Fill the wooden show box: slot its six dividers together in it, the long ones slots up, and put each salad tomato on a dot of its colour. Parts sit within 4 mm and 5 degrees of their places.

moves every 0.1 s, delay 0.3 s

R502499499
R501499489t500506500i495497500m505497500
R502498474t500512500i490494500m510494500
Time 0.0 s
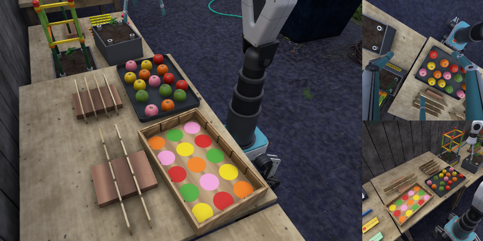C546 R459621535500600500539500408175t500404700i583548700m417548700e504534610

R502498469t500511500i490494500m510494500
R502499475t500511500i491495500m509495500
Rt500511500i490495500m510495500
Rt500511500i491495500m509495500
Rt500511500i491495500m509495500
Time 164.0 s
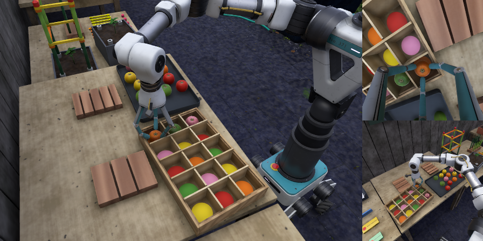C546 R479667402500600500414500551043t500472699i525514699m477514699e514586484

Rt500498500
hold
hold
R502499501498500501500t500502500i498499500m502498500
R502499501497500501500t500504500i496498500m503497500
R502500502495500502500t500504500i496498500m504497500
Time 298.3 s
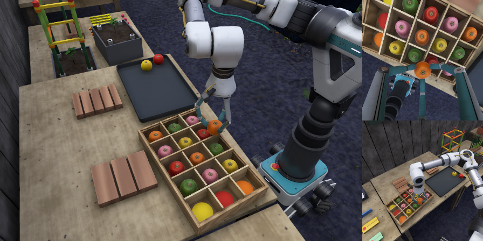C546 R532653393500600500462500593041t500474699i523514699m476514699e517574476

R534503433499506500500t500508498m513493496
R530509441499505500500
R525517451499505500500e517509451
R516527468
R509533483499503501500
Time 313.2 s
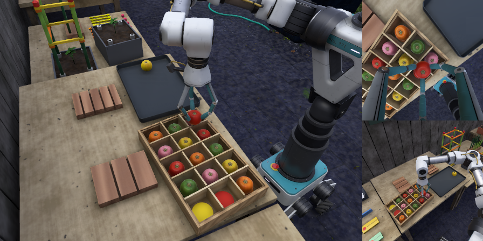C546 R515653404500600501577500564041t500474699i524515699m477514699e516577489

R526498426500510500500
R526499426500510500500
R527500427499510500500
R526501429499510501500
R524507436499510501500
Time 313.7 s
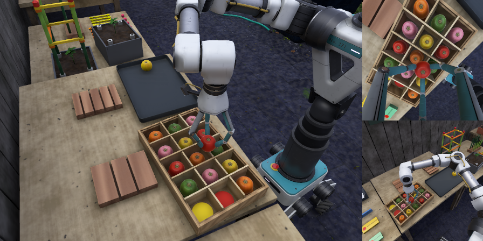C546 R524653375501600501585499552041t500474699i524515699m477514699e519575460

R520513445499509501500
R514524463499507500500
R508531479499505500500
R504530491
R502523497
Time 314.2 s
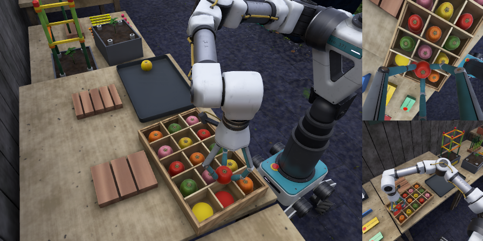C546 R533656349500600501591499541041t500474699i524515699m477514699e526579436

R502514499
R502507500
hold
R501502500t500506499i492494498m509495498
Rt500502499i497498499m503498499
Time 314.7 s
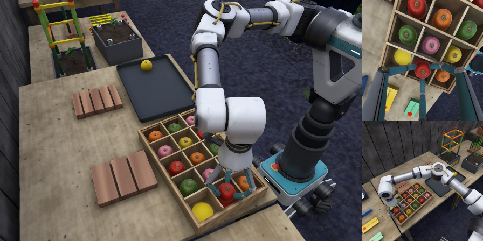C546 R534666345501600500593499538041t500474699i524515699m477514699e527583434

Rt500499500i500501500m499500500
Rt500499500i501501500m499501500
Rt500497500i503501500m497502500
R502497500t500496500i503501500m496502500
R502495500
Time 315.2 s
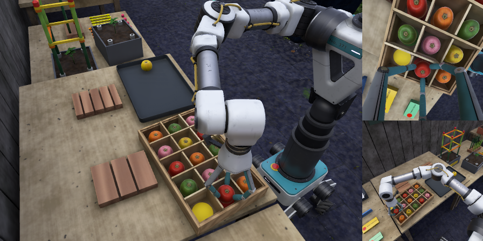C546 R534667345501600500593500538041t500473699i523515699m477513699e526584434

Rt500497501
R501496500t500497501
Rt500497501
hold
hold
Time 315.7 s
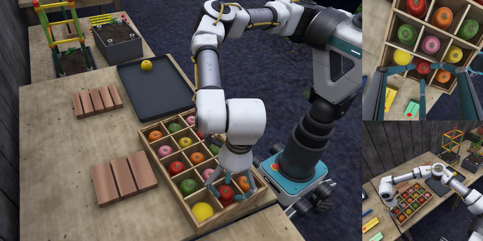C546 R534666345501600500593499538048t500470699i526516699m473515699e527583434

R500497501500502501500t500504500i497497500m504498500
R500496501500503501500t500505500i493495500m508495500
R501497502500505501500t500505500i497498501m503498501
R502500502500505500500t500504500i497498501m503498501
R502502502500505500500i497498499m503499499
R501503503500505500500t500507498i491495497m509495497
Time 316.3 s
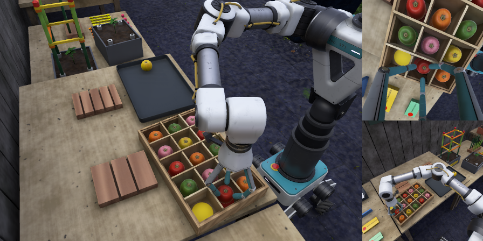C546 R534665346500600500594500535037t500475699i521512699m479512699e526583435

R501502503500506500500t500501500i498499500m502499500
R501501503500506500500t500504499i495497499m505497499
R501502502t500497501i503502501m497502501
R501503500i503502501m497502501
R501503498
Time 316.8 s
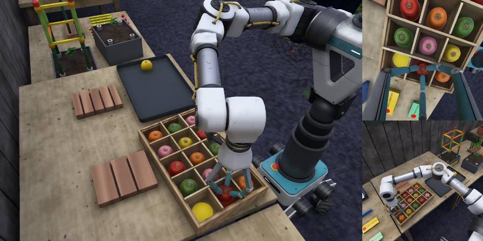C546 R534666347500600500596500528025t500480699i516509698m484509698e526583436

R501501496
R501500495
R500499494
R500499494
R500499494
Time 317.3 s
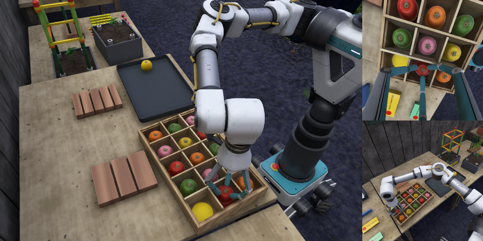C546 R534667346500600500596500526031t500478699i519511699m481511699e526584435

R501498496
R501497498
R501494499
R501492500
hold
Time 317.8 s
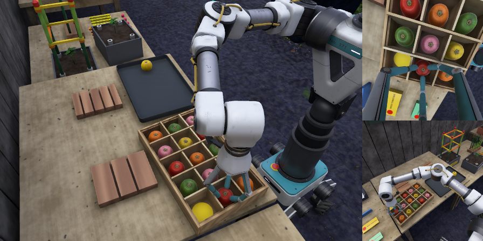C546 R533667344500600500596500526031t500478699i519511699m481511699e527584433

hold
hold
hold
hold
hold
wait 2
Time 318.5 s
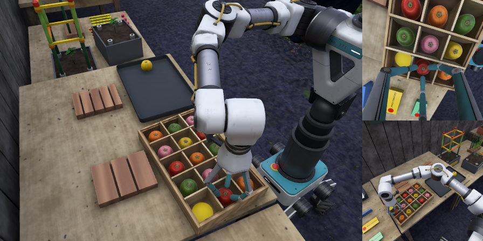C546 R533665344500600500596500526031t500478699i519511699m481511699e527583433

hold
R500491502t500494500i505503500m494503500
R498483507t500489500i510505500m490506500
R492478523e491487522
R484481540e484485539
R477487556i501501500
R473493565
R472496569
R471498571
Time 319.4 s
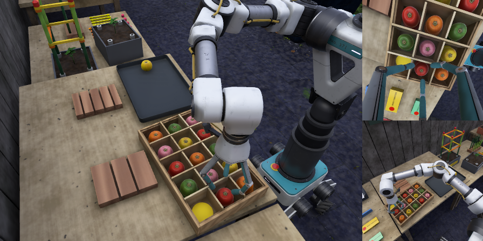C546 R530660352500600500596500526053t500467699i529516699m472517699e523578444

R471498571
R471499571
R471499571
R472499571e498504569
R472499571e502504568
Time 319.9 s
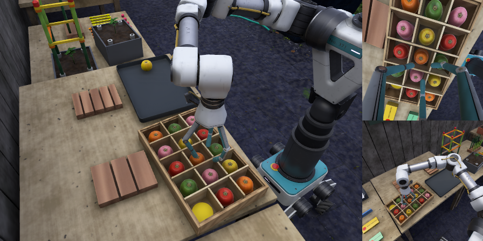C546 R518659379500600499596500526053t500467699i529516699m471517699e516578472

R471499571501499500500
R471499571
R471499571
R471499571
R471499571e517512559
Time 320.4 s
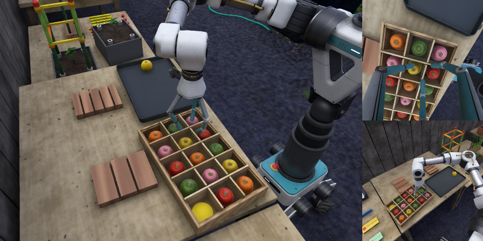C546 R507659407500600499596500527053t500467699i529516699m471517699e517580499

R471499571e520512557
R471499571e521511552
R471498571
R471498571
R471499571
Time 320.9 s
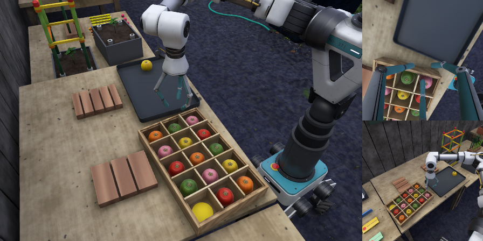C546 R495659436500600499596500527053t500467699i529516699m471517699e524584523

R471499571
R471499571
R471499571
R471498571
R471498571e518508523
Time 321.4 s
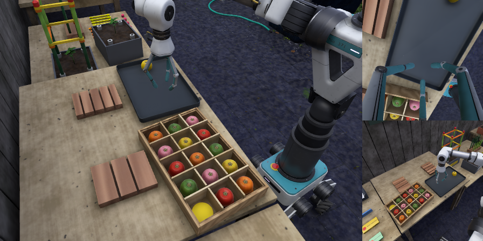C546 R483659464500600499596500527053t500467699i529516699m471517699e533590540

R471499571501499501500
R472499571
R473501568
R475503564
R480510551
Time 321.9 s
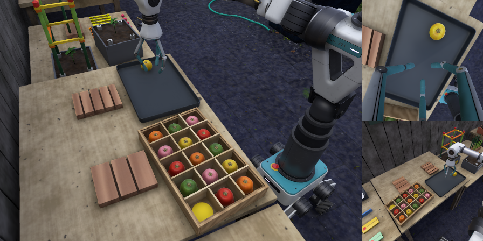C546 R471659492500600499596500528053t500467699i529516699m471517699e541594549

R486516537
R492519521
R497517511
R499511504
R501505501
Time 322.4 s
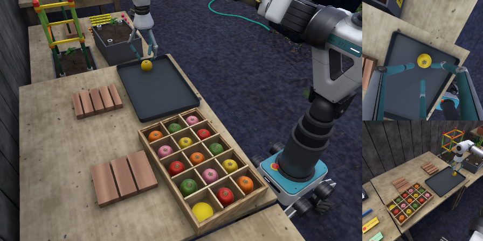C546 R462662513500600500596500528053t500467699i529516699m471517699e543596552

R502501500500500500500
R502499499
hold
hold
hold
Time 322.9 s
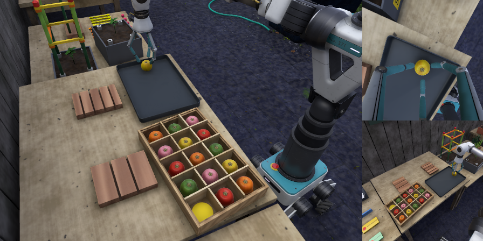C546 R461667515500600500596500528053t500467699i529516699m471517699e544597552

hold
hold
R502498499
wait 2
R502504499
R502510498
R502513498
R502513498
R502508499
hold
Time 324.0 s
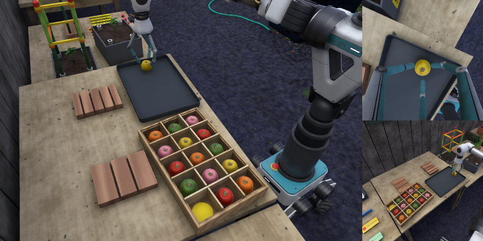C546 R461669515500600500596500528053t500467699i529516699m471517699e544597552

hold
Rt500503500i498499500m502498500
Rt500505500i496498500m504497500
Rt500505500i496498500
Rt500505500i496498500m504498500
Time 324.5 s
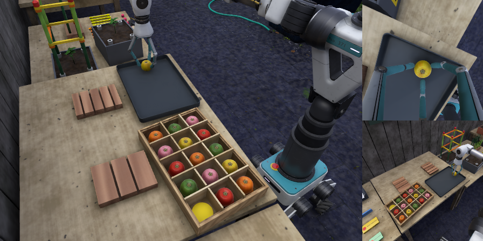C546 R461672514500600500596500528052t500468699i528516699m472516699e544598552

Rt500499500i501500500m504498500
Rt500501500i499499500m501499500
Rt500506498i493495498m505497498
Rt500511498i487492497m511494497
Rt500510497i487492496m513493496
Rt500509498
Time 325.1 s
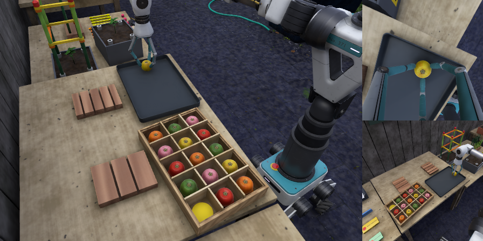C546 R461672514500600500596500528043t500473699i525515699m477514699e544598552

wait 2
R502489500
R502478499
R503463494
R506454487
R510455471t500507499i492495499m506496499
R515462456t500506499i495497500m504497500
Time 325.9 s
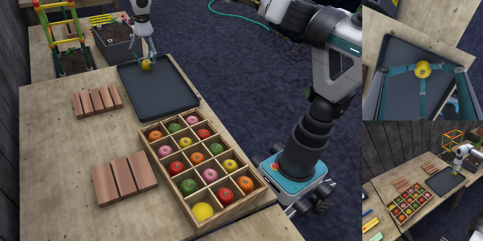C546 R461668514500600500596500528038t500475699i523514699m479512698e544597552

R517475452t500498503i504502504m496502504
R513486465t500498503i502501504m497501504
R508494482t500500502i500500502m499500502
Rt500505500i496498500m503498500
Rt500505500i495497500m504498500
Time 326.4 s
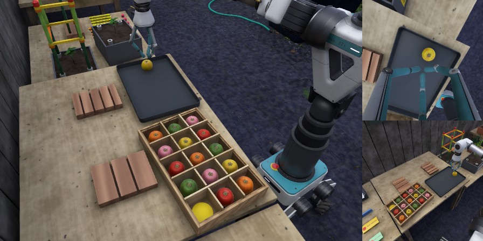C546 R465654501500600500596500528018t500483699i513507699m488507698e541594549

Rt500505500m504498500
Rt500505500i496498500m504498500
Rt500505500i495497500m504498500
Rt500505500m504498500
R501499502t500495500i505503500m496502500
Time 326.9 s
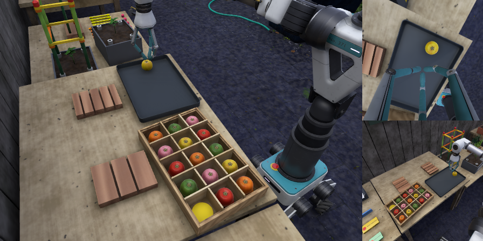C546 R466653499500600500596500528006t500490700i508504700m492505699e540594548

R500501508t500489500i510506500m491505500
R497503516t500484500i514508500m486508500
R494506527t500484500i515509500m485509500
R491510536t500486500i514508500m486508500
R490514540
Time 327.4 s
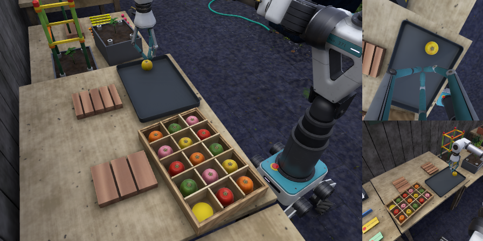C546 R466654500500600500596500528017t500484700i513507700m487507700e541594549

R491518537
R494522526
R497523515
R500520507
R501514502
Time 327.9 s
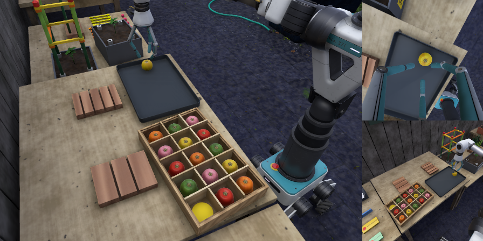C546 R462659513500600500596500528053t500468700i529517700m471516700e543596552

hold
R501503499
hold
hold
hold
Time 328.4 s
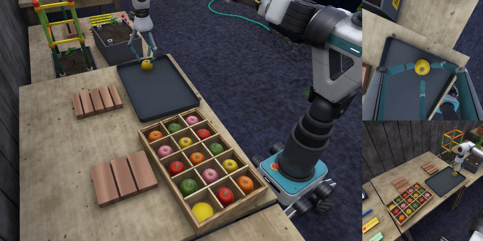C546 R461666516500600500596500528053t500467700i529517700m471517700e544598552

R502504499
R502509498
R502513498
R502513499
R502508499
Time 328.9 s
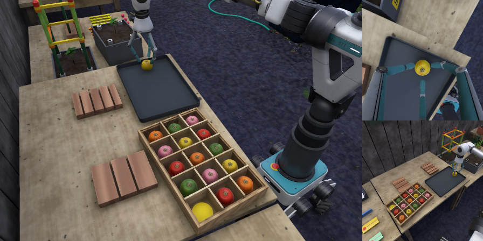C546 R461668516500600500596500528053t500467700i529517700m471517700e544598552

hold
hold
Rt500504500i497498500m503499500
R501499500t500506500i495497500m505498500
Rt500506500i495497500m505497500
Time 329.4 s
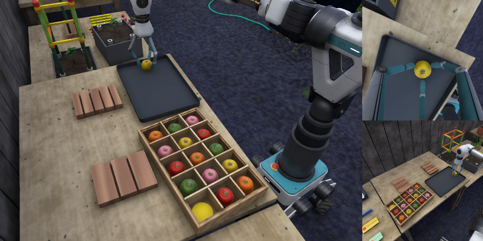C546 R462671516500600500596500528053t500467700i529517700m471517700e544598552

Rt500501500i495497500m504497500
Rt500503499i496497499m503498499
Rt500508498i491495497m508495498
Rt500512497i487492495m513493496
Ri487492496
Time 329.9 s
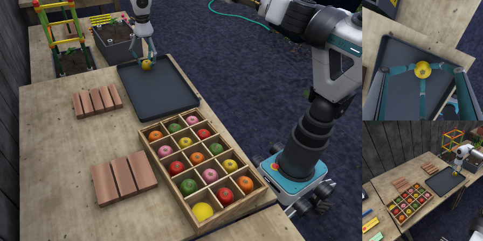C546 R461672516500600500596500528042t500473700i524514700m475514700e544598552

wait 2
R502489499
R502478498
R503463494
R506454487t500506498i491494497m507495498
R511455471t500504500i495498500m504497500
R516462455t500505500i495497500m505497500
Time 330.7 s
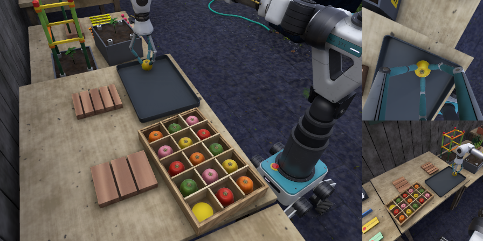C546 R462667515500600500596500528020t500483697i513508697m486509696e544598552

R517475452t500498502i503502503m497502503e489491489
R513486465t500499502i502501503m498501503e491492492
Rt500500502i500500502m500500502
R504497494t500503501
Rt500504500i496498500m504498500
